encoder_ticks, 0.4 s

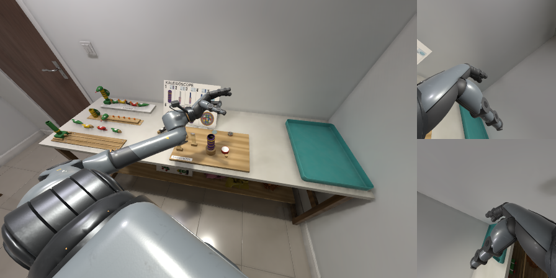R joints -36 16 43 128 109 -42 37, 399 -453 332, 69 71 14, 72 -68 -14, 96, tips 17 -13 122, 29 106 124, 6 107 125, -18 107 121. L joints -9 60 -10 118 23 16 120, 554 244 416, 31 -94 13, -93 -33 -16, 96, tips 17 13 122, 29 -106 123, 6 -107 125, -13 -40 71. Torso joints 741. Base. Head 33 47. Camera 117 43 716, 57 37 -73, 54 -84 0
1642,2228,2536,3508,3289,1569,2469,96,17,-13,122,29,106,124,6,107,125,-18,107,121,1941,2731,1939,3392,2307,2225,3418,96,17,13,122,29,-106,123,6,-107,125,-13,-40,71,741,0,0,2048,2419,2584

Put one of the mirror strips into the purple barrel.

1642,2228,2536,3509,3289,1570,2469,96,17,-13,122,29,106,124,6,107,125,-18,107,121,1924,2755,1944,3378,2305,2242,3418,78,17,-2,124,28,-94,125,6,-94,125,-13,-40,67,741,0,0,2048,2419,2584
